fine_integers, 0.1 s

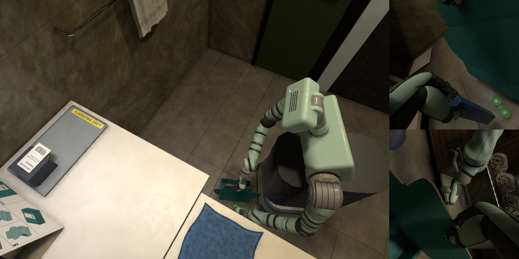R 409 79 305, 34 0 -94, 0 100 0, 0, tips 13 34 104, 17 44 105, 4 44 104. L 378 205 190, -10 -10 -99, -97 23 7, 10, tips 12 -27 104, 17 -49 105, 3 -51 105. Base. Camera 613 487 1757, 7 -49 -87, -100 -9 -2
40934,7923,30478,55,27943,52,0,1347,3413,10400,1750,4375,10513,356,4390,10401,37820,20493,18950,18675,-23461,301,1001,1210,-2725,10441,1717,-4917,10535,289,-5056,10529,0,0,0

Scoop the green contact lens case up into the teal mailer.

40987,7930,30531,43,27930,43,0,1729,5965,9075,1579,2520,9524,421,3527,9894,37886,20498,18962,18672,-23456,302,0,1472,-4498,9838,1655,-3711,10064,343,-4551,10280,105,-45,0
